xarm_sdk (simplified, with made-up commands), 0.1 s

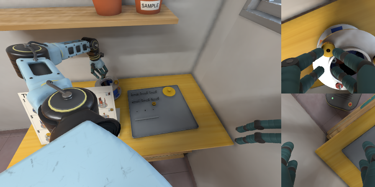R 401 -98 1161, 0 0 -100, -29 96 0, 112, tips 19 -66 131, 19 66 131, -19 66 131, -19 -66 131. L 277 684 959, 0 0 -100, 57 -82 0, 13, tips 19 15 131, 19 -15 132, -19 -14 131, -19 15 131. Base. Head 49 50. Camera 102 61 1467, 42 49 -77, 76 -65 0
right.set_servo_cartesian([401.4, -98.4, 1161.3, -179.9, -0.1, -162.9])
right.set_gripper_position(850)
right.move_thumb(18.6, -65.9, 131.1)
right.move_index(18.6, 65.7, 131.2)
right.move_middle(-18.6, 65.7, 131.2)
right.move_ring(-18.6, -65.7, 131.2)
left.set_servo_cartesian([277.5, 683.6, 959.0, 179.8, 0.0, 34.7])
left.set_gripper_position(100)
left.move_thumb(18.8, 14.6, 131.1)
left.move_index(18.6, -14.8, 131.7)
left.move_middle(-18.6, -14.5, 131.0)
left.move_ring(-18.6, 14.5, 130.9)
base.move(0.0, 0.0, 0.0)
head.move(49.4, 49.9)

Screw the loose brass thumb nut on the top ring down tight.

right.set_servo_cartesian([401.8, -98.1, 1161.0, -179.9, -0.1, -162.9])
left.set_servo_cartesian([289.2, 675.6, 958.9, 179.9, 0.1, 76.2])
left.set_gripper_position(105)
left.move_thumb(18.8, 14.7, 131.0)
left.move_index(18.6, -14.0, 131.0)
left.move_middle(-18.6, -14.2, 131.2)
left.move_ring(-18.6, 14.1, 131.0)
head.move(49.3, 49.9)
